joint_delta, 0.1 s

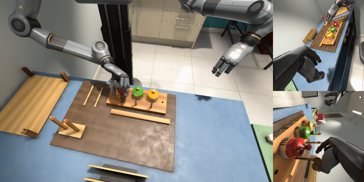R joints 34 33 -87 102 -43 -46 44, 466 90 129, 79 -3 -62, 22 94 24, 19, tips 17 22 124, 26 72 126, 6 43 75, -13 40 66. L joints -19 44 38 102 82 -91 -61, 355 550 189, 0 1 -100, -72 70 1, 32, tips 17 -23 123, 26 -71 124, 6 -71 124, -13 -40 66. Torso joints 814. Base. Camera 785 184 631, -55 -2 -83, -4 100 0

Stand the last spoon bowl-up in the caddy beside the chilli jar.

R502507507514533500493499t500500500i500500500m500500500r500500500 L500500500500500500500501t500501500i500500500m500500500r500499500 B500500500
